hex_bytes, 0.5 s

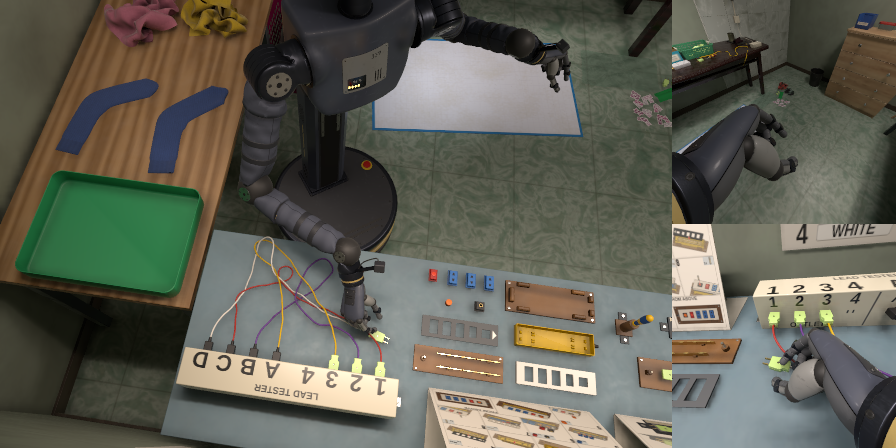R 137 1342 293, 59 77 -26, -40 0 -92, 12, tips 16 28 124, 16 65 125, 6 43 74, -10 40 66, -21 39 59. L 667 1136 938, 48 78 -40, -64 0 -77, 21, tips 15 -22 124, 16 -73 126, 7 -43 74, -10 -41 66, -22 -39 60. Base. Camera 1383, 2 92 40, 100 -2 0

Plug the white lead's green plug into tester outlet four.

7B78A2861800800800D537F87A98087F886C81480080181480080C80A7FC800818800800800800800800C68800800800800800800800800800800800800800800800800800800
